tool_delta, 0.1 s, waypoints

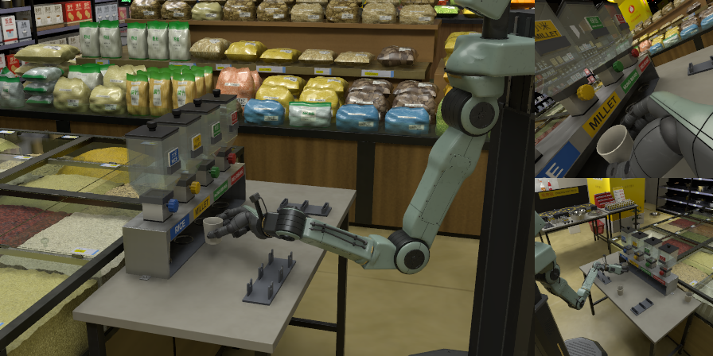R -151 714 1688, -91 40 10, 11 0 99, 44, tips 20 23 149, 31 87 150, 8 86 150, -13 52 67. Base. Camera 1512, 0 32 95, 100 1 0

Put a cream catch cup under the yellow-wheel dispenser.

R486541505484499507485t501513498i499493499m500494499r500500500 B500500500
